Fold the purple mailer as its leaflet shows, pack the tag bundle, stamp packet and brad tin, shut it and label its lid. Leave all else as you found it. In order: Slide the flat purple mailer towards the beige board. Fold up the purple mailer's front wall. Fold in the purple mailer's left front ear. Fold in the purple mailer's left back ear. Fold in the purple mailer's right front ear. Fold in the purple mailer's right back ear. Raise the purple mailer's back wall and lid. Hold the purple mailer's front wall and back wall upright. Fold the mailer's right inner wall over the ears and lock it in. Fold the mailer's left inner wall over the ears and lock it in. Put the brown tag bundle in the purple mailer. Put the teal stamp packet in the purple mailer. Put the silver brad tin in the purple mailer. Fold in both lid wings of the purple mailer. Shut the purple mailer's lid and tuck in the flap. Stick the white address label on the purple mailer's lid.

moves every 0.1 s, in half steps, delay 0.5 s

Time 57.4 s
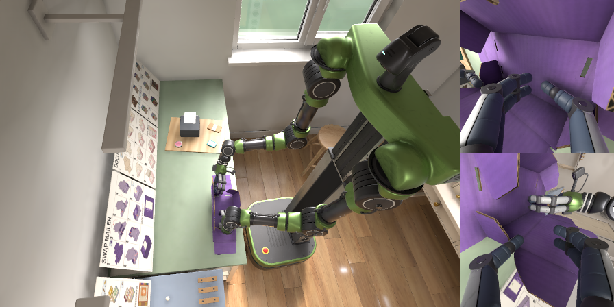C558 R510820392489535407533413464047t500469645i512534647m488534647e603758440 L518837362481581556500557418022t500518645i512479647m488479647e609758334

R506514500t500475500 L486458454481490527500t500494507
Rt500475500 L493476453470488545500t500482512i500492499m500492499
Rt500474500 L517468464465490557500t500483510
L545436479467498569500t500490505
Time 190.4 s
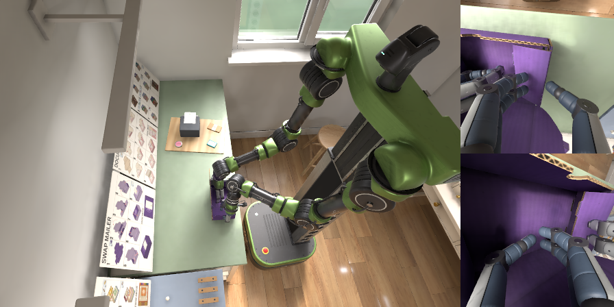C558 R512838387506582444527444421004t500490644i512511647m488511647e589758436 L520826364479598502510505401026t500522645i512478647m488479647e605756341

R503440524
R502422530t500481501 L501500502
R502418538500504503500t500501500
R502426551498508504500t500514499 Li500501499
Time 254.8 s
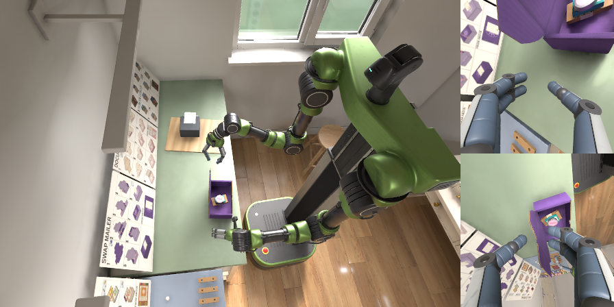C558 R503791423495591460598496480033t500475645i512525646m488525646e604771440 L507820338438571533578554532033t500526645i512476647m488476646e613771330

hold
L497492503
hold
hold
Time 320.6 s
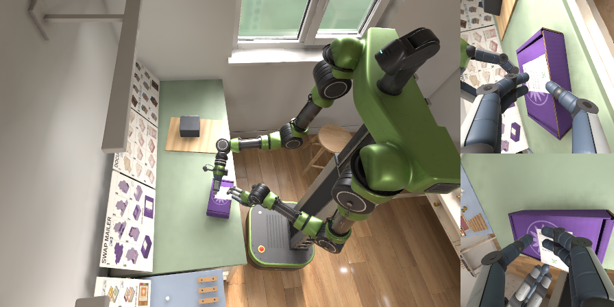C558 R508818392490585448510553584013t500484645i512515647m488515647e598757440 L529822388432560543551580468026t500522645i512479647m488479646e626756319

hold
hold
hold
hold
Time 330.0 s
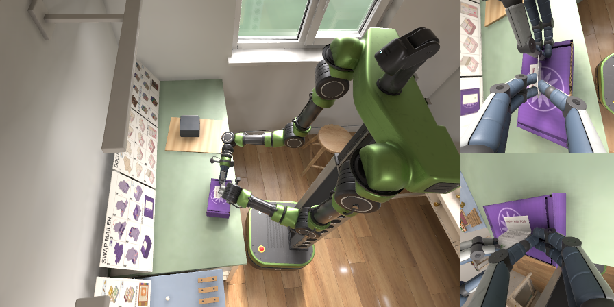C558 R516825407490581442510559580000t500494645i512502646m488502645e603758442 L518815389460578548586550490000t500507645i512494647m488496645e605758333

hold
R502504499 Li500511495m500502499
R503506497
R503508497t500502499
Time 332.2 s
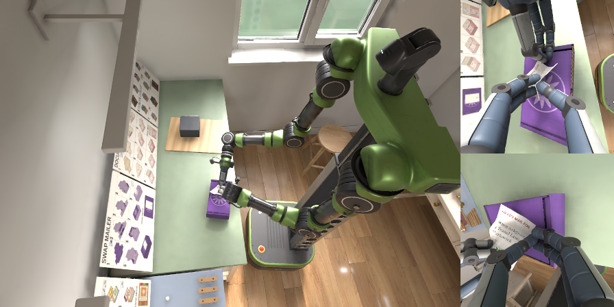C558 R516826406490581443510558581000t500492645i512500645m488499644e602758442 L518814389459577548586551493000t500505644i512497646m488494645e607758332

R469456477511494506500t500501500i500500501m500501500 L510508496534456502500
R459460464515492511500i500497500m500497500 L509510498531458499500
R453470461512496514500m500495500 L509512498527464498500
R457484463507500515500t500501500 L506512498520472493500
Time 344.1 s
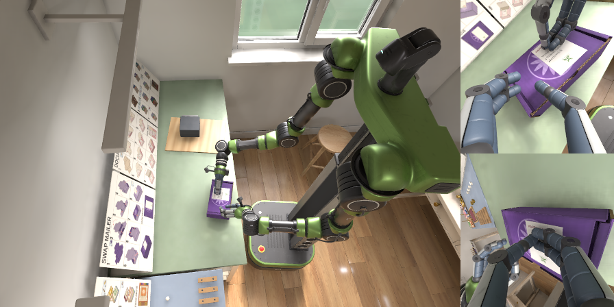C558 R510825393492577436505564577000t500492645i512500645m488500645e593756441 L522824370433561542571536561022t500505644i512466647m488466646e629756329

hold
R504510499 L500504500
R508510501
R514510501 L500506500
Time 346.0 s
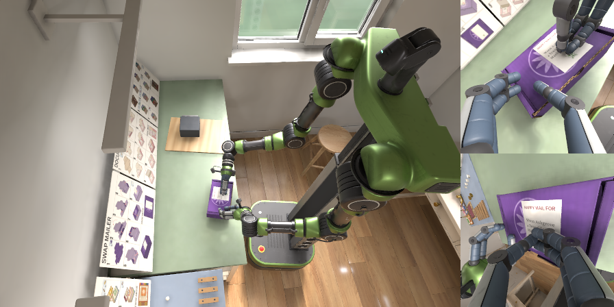C558 R519826393491577436505564577000t500492645i512500645m488500645e603758441 L522826370433561542571537561020t500503643i512466647m488466646e628757329

R504510523
R503510519
R498508513t500502499
R494508508
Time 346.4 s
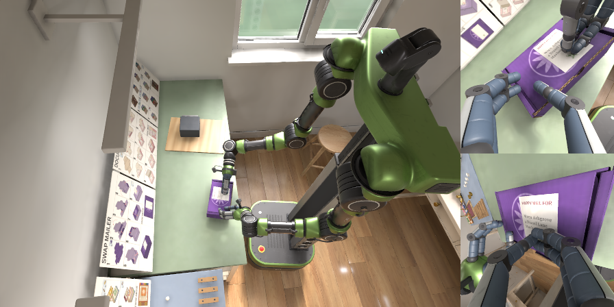C558 R520826394492576436505564576000t500492645i512500645m488500645e603758441 L522826369433561542571537561020t500503643i512466647m488466646e628757329

R485508505m500504501
R480508504
R474508504
R473506502
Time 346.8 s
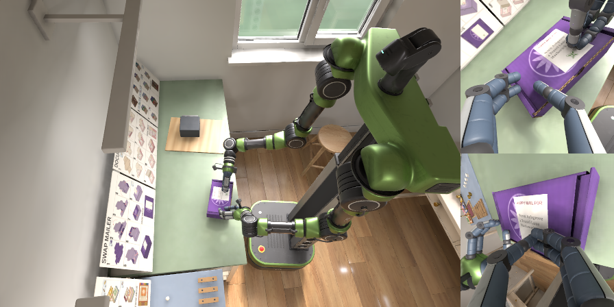C558 R520826398492576436505565576000t500491645i512499644m488499645e603758441 L522826369433561542571537561019t500503643i512466647m488466646e628757329

R472506501
R473508500
R474508501
R474508501
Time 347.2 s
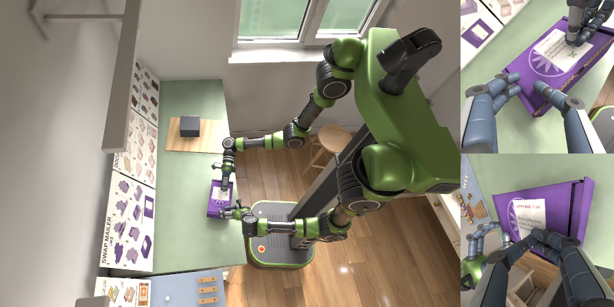C558 R518826398492576436505564576000t500491645i512499644m488499645e601757442 L522826370432561542570537561019t500502643i512466647m488466646e628757329

R479508500
R482506500
R489502499
R493496498t500502499
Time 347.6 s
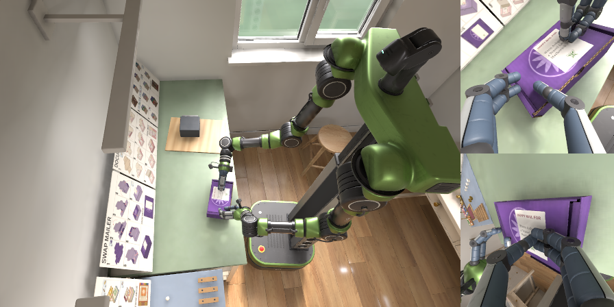C558 R514826399492577436505564576000t500491645i512499644m488500645e597757442 L522826370432561542570537561019t500502643i512466647m488466646e628757329

R496488495
R498482489 Lm500499501
R498480473
R497484457
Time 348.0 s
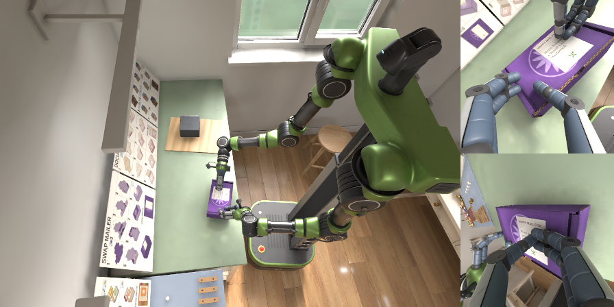C558 R512826399492577436505564576000t500491645i512500644m488500645e594756442 L522826370432561542571537561019t500502643i512466647m488466646e628757329

R495492446t500501500m500499500
R497502444 Lm500501500
R497512457
R500518473t500501500 Lm500502499
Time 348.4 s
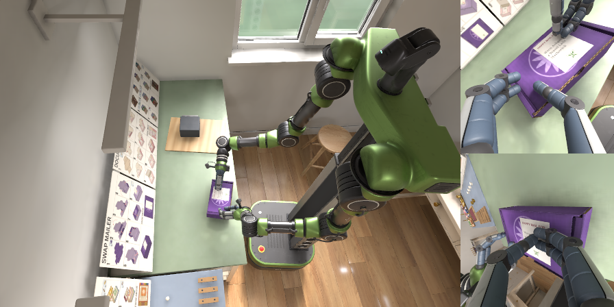C558 R511823397492576436505564576000t500493644i512503645m488503646e595757442 L522826370433561542571537561020t500502643i512466647m488465647e628757329

R499520487t500502500i500499500
R500518494 Lm500502499
R502514499 Lm500502499
Rt500502499
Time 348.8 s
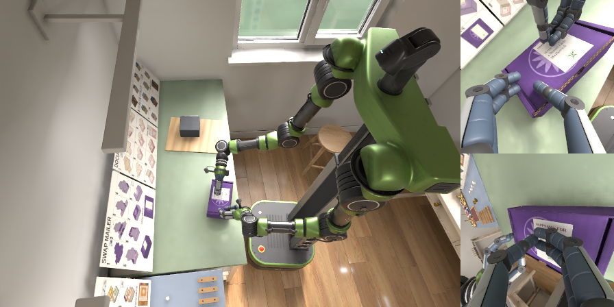C558 R510823389492577436505564576000t500493644i512503646m488503646e594756440 L522826370433561542571537561020t500502643i512466647m488465647e628757329

R506512498 Lm500501500
R507512496m500501500 Lm500500501
R513510497
R520512496
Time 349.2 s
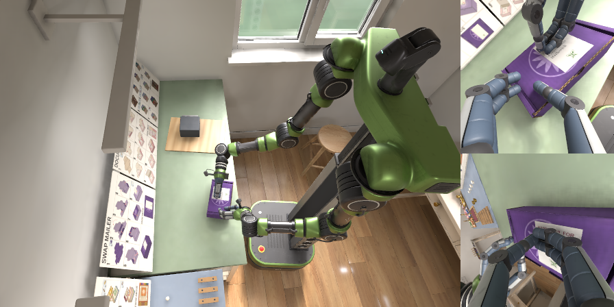C558 R510825387492576436505565576000t500493645i512501645m488501646e593756440 L522826370433561542571537561019t500502643i512466647m488466646e628757329

R526512496 Lm500499500
R530512495 Lm500498501
R531512497i500503501
R533512495 Lm500498501
R531512497 Lm500501500
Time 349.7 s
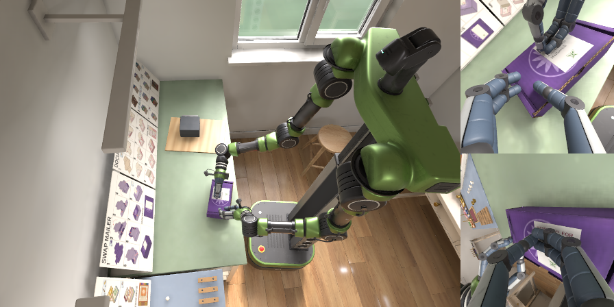C558 R510825387491577436505564577000t500492645i512500645m488500645e594756440 L522826370432561541570537561019t500502643i512466647m488466646e628757329

R533512495
R529510496
R527510498
R521510497 Lm500502499
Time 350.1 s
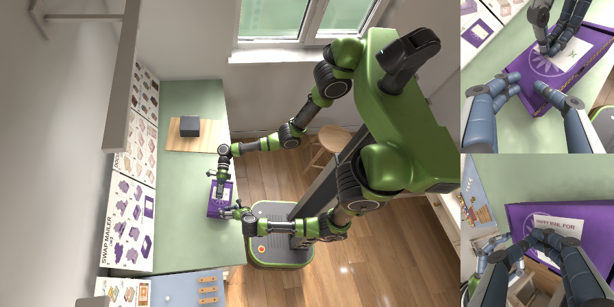C558 R514826387491577436505564577000t500492645i512500645m488500645e597757440 L522826370433561542571537561020t500502643i512466647m488464647e628757329

R517510498t500502499
R511504498
R510496499
R508488501
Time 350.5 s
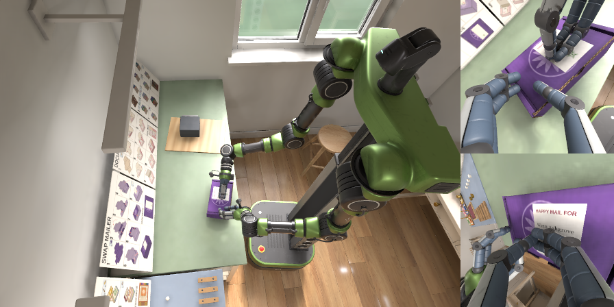C558 R517826386491577436505564577000t500492645i512500645m488500645e601758440 L522826370433561542571537561020t500502643i512466647m488465647e628757329

R504476505
R499460511
R497452518
R497462515t500502500
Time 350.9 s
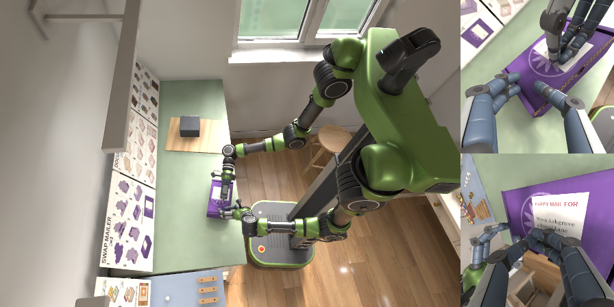C558 R519826386491577436505564577000t500492645i512500645m488500645e603758440 L522826370433561542571537561019t500502643i512466647m488466646e628757329

hold
R500494503i500499500
hold
hold
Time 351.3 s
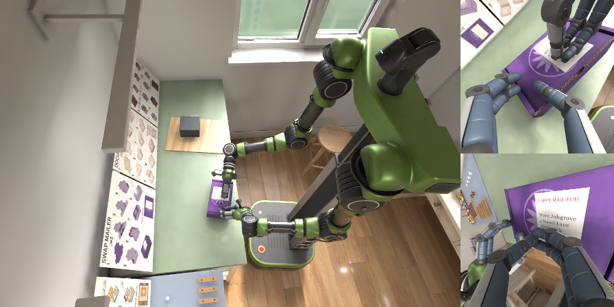C558 R520821387492576436505564576000t500493645i512503646m488502646e606758441 L522826370433561542571537561019t500502643i512466647m488466646e628757329

hold
hold
R500500500
hold
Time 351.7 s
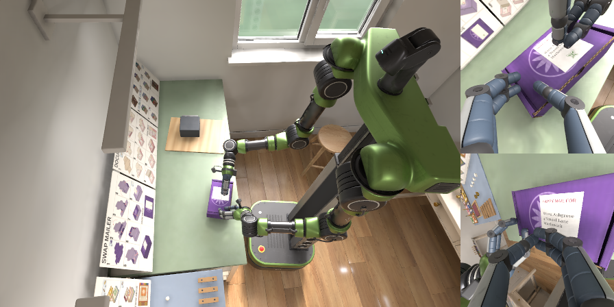C558 R519818389492576436505565576000t500493645i512503646m488503646e606758441 L522826370433561542571537561019t500502643i512466647m488466646e628757329

hold
R501486507t500498500i500502501m500502501 L500496500t500501501m500500501
R503468516t500484501i500517502m500517502 L502484499t500499500m500500501
R505446530t500474502i500526502m500526502 L503464495t500502500i500498500m500498500
R511432543t500472500i500529500m500529500 L508446491t500513501i500493500m500493499
R517424557t500477499i500522499m500523499 L512428484t500530502i500485500m500485499
R524424567t500487499i500516499m500516499 L519418476t500534502i500483500m500482500
R523426573 L522412468t500526501i500489500m500489500
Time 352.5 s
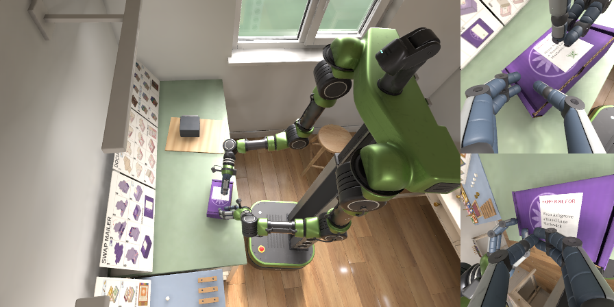C558 R519816390492576436505565576000t500489645i512507647m488507647e607758441 L522826369433561541571537561020t500503643i512466647m488466647e628757329

R525432574 L524412461t500514500i500497500m500498500
R522440568 L526418456i500503500m500504500
R522450563 L526424456i500506500m500506500
R519464550 L524438463i500507500m500506500
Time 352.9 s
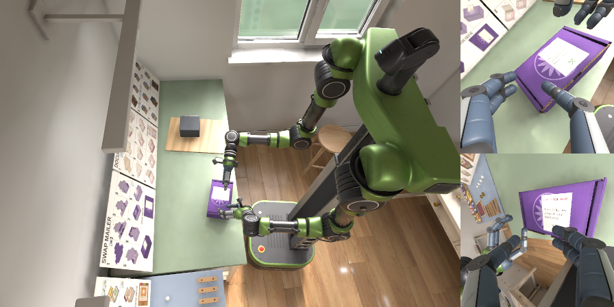C558 R521804399492576436505565576060t500459646i512536647m488536647e612758441 L523815367433561541571536561058t500528645i512453647m488453647e632756329

R517474538 L519452470t500501500i500507500m500507500
R511486522 L513472481
hold
hold
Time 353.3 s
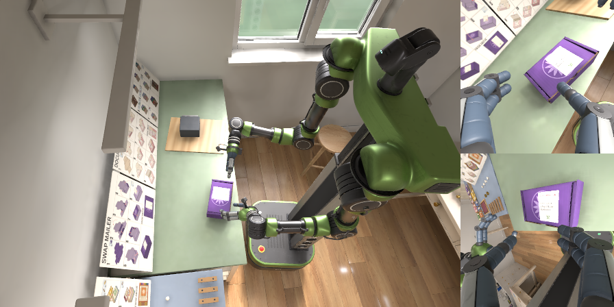C558 R525795409491576436505565576065t500458646i512541647m488540647e614758440 L527803361433562541571536561073t500541645i512451647m488451647e637754331

hold
L503500500
hold
hold
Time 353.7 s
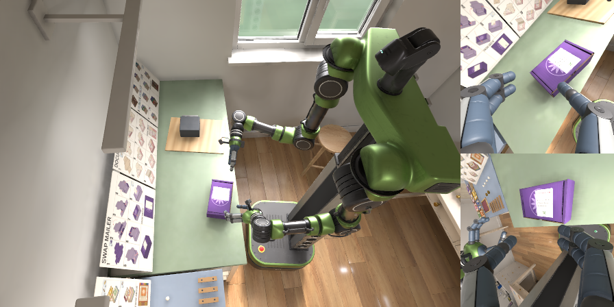C558 R527790415492576436505565576066t500458646i512541647m488540647e615758440 L529795356433561541571537561067t500542645i512458647m488458647e640753335

hold
hold
hold
hold
hold
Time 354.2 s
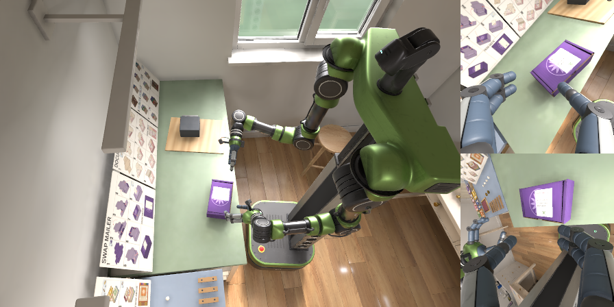C558 R527791415492576436505564576066t500458646i512541647m488540647e615758440 L530795356433561541571537561066t500542645i512458647m488459647e640753335

hold
hold
hold
hold
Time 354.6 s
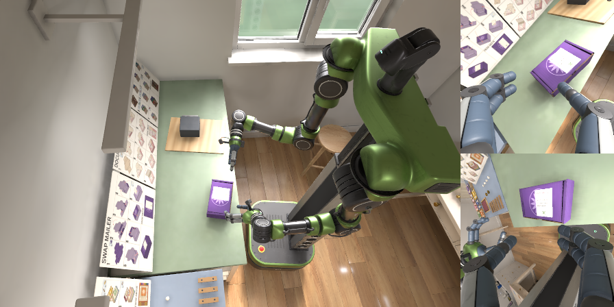C558 R527791415492576436505564576066t500458646i512541647m488540647e615758440 L530795356433561541571537561066t500542645i512458647m488459647e640753335

hold
hold
hold
hold
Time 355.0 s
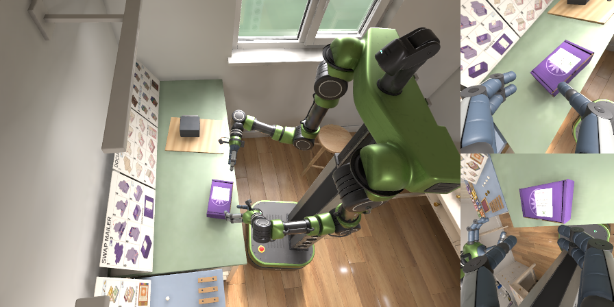C558 R527791415492576436505564576066t500458646i512541647m488540647e615758440 L530795356433561541571537561066t500542645i512458647m488459647e640753335

done
